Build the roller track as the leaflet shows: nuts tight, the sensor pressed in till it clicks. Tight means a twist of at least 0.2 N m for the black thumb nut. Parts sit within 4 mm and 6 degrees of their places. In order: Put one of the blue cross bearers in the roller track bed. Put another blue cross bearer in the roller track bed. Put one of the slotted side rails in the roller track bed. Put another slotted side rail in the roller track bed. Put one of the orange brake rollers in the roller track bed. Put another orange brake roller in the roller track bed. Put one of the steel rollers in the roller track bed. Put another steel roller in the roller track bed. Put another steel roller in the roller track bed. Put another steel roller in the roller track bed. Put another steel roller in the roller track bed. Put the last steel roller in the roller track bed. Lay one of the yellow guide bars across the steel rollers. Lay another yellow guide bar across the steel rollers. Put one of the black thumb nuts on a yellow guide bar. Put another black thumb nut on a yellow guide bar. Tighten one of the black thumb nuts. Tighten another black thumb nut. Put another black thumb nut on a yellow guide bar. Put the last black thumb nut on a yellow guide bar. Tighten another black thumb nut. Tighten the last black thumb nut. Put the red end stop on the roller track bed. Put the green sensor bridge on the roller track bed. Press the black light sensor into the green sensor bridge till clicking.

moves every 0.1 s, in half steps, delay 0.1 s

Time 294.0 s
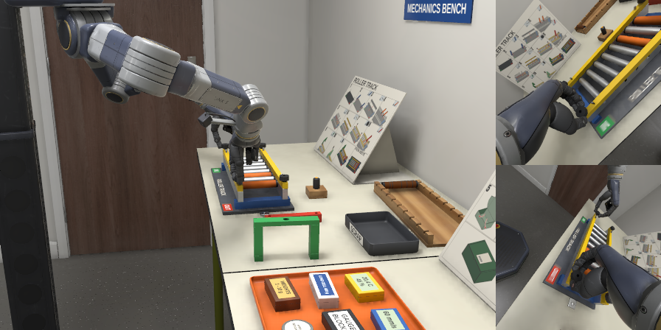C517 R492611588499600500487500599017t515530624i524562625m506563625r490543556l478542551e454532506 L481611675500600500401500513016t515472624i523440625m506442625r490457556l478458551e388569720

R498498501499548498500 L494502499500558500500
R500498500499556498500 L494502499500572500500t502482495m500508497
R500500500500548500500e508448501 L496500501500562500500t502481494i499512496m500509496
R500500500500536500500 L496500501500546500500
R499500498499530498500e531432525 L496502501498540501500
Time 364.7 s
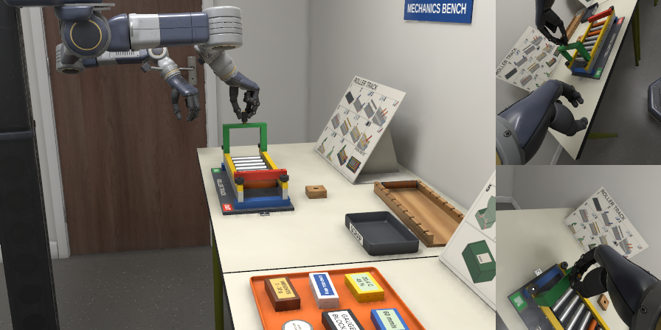C517 R495586669503600500584497554010t516532624i523557625m506557625r490543556l478542551e485519578 L444596713499600499414500551029t515475624i524431625m507431625r490460566l478461559e346547728

R500500497
hold
R499498496
hold
hold
R499502498
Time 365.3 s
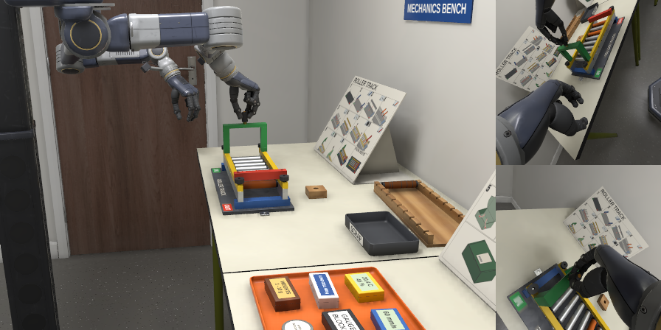C517 R495586669503600500584497554010t516532624i523557625m506557625r490543556l478542551e485519577 L444596713499600499414500551029t515475624i524431625m507431625r490460566l478461559e346547728

R499506498t501520493m500491496
R498510497
R498510497
R499510496
R499512496t500521492i498489496m499490495
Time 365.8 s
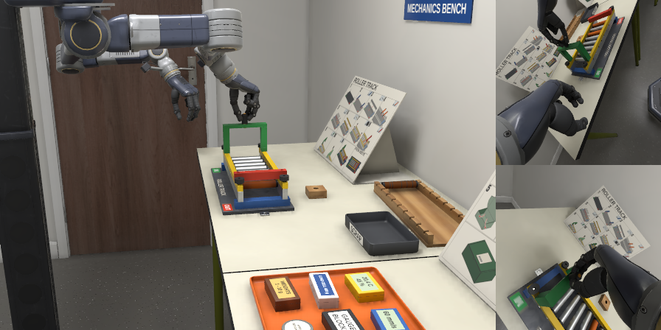C517 R495587669503600501584497554010t516532624i523557625m506557625r490543556l478542551e485520578 L444596713499600499414500551029t515475624i524431625m507431625r490460566l478461559e346547728

R499516496t500523491i498488495m499489494
R499520496t501526490i498487495m499488494
Rt502527489i497486495m500487494
Ri497487495
hold
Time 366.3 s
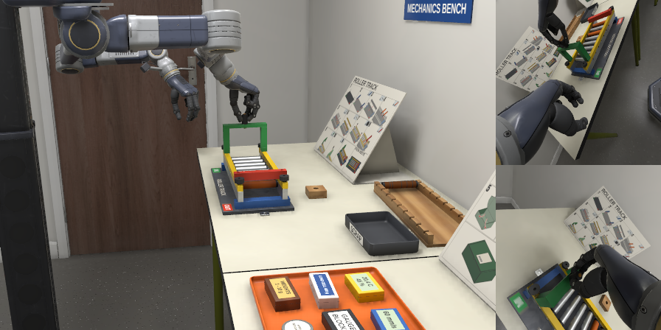C517 R495588669504600501584496554010t516532624i524556625m507558625r490543556l478542551e485521578 L444596712499600499414500551029t515475624i524431625m507431625r490460566l478461559e346547728

hold
R499510496
R499502496
R499498496
R499494496
